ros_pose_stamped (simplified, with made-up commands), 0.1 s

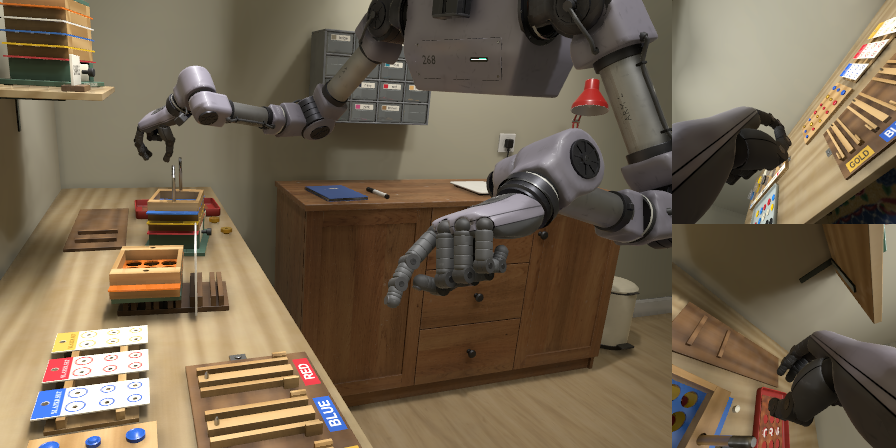R 439 -623 200, -17 -35 -92, 77 -63 11, 32, tips 15 24 124, 23 71 125, 5 71 125, -11 40 66, -27 38 59. L 472 387 185, 43 30 -85, -90 25 -36, 0, tips 32 -78 94, 26 -110 121, 5 -40 64, -11 -38 59, -27 -36 54. Base. Camera 851 703 396, -57 -78 -26, -81 58 5
right_pose: {position: {x: 0.4390, y: -0.6227, z: 0.1999}, orientation: {x: 0.890, y: 0.409, z: -0.153, w: 0.129}}
right_gripper: {position: 0.0322}
right_thumb: {thumb_x: 0.0151, thumb_y: 0.0237, thumb_z: 0.1241}
right_index: {index_x: 0.0227, index_y: 0.0713, index_z: 0.1253}
right_middle: {middle_x: 0.0050, middle_y: 0.0706, middle_z: 0.1249}
right_ring: {ring_x: -0.0113, ring_y: 0.0399, ring_z: 0.0655}
right_little: {little_x: -0.0271, little_y: 0.0377, little_z: 0.0591}
left_pose: {position: {x: 0.4717, y: 0.3875, z: 0.1852}, orientation: {x: -0.610, y: 0.745, z: -0.020, w: 0.269}}
left_gripper: {position: 0.0000}
left_thumb: {thumb_x: 0.0324, thumb_y: -0.0782, thumb_z: 0.0940}
left_index: {index_x: 0.0265, index_y: -0.1101, index_z: 0.1212}
left_middle: {middle_x: 0.0050, middle_y: -0.0401, middle_z: 0.0642}
left_ring: {ring_x: -0.0112, ring_y: -0.0377, ring_z: 0.0589}
left_little: {little_x: -0.0268, little_y: -0.0360, little_z: 0.0544}
base: {forward: 0.0000, left: 0.0000, turn_left: 0.000}

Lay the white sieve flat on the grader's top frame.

right_pose: {position: {x: 0.4458, y: -0.5770, z: 0.2258}, orientation: {x: 0.893, y: 0.406, z: -0.133, w: 0.138}}
right_gripper: {position: 0.0263}
right_thumb: {thumb_x: 0.0151, thumb_y: 0.0267, thumb_z: 0.1241}
right_index: {index_x: 0.0227, index_y: 0.0663, index_z: 0.1253}
right_middle: {middle_x: 0.0050, middle_y: 0.0666, middle_z: 0.1249}
right_ring: {ring_x: -0.0113, ring_y: 0.0399, ring_z: 0.0666}
right_little: {little_x: -0.0272, little_y: 0.0375, little_z: 0.0590}
left_pose: {position: {x: 0.4717, y: 0.3875, z: 0.1851}, orientation: {x: -0.610, y: 0.745, z: -0.021, w: 0.269}}
left_thumb: {thumb_x: 0.0323, thumb_y: -0.0782, thumb_z: 0.0940}
left_index: {index_x: 0.0267, index_y: -0.1096, index_z: 0.1210}
left_middle: {middle_x: 0.0050, middle_y: -0.0399, middle_z: 0.0650}
left_ring: {ring_x: -0.0108, ring_y: -0.0377, ring_z: 0.0589}
left_little: {little_x: -0.0269, little_y: -0.0360, little_z: 0.0543}
